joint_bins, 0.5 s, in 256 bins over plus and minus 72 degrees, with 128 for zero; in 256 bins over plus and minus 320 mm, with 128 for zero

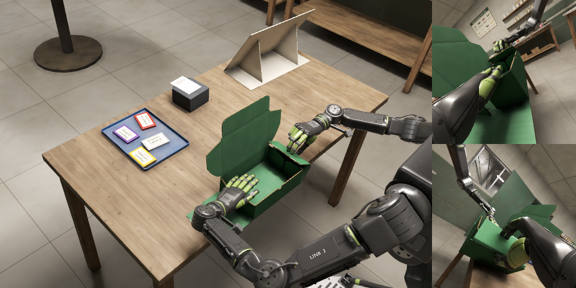R joints 37 37 -46 85 131 -54 -84, 471 -46 886, 7 72 -70, 6 69 72, 44, tips 15 17 124, 24 76 125, 6 76 125, -10 40 66, -21 39 60. L joints 33 47 -40 70 126 -72 -85, 464 223 807, -2 -52 -85, -22 84 -50, 28, tips 51 -105 74, 27 -143 97, 4 -153 102, -17 -145 97, -40 -123 85. Torso joints 402. Base. Camera -57 936 1921, 50 -53 -69, -70 -71 5

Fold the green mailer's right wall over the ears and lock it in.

137 120 117 123 118 132 135 114 128 128 128 128 128 128 128 128 128 128 128 128 128 128 128 128 128 128 128 128 128 128 77 128 128 128 128 128 128 128 128 128 128 128 128 128 128 128 128 128 128 128
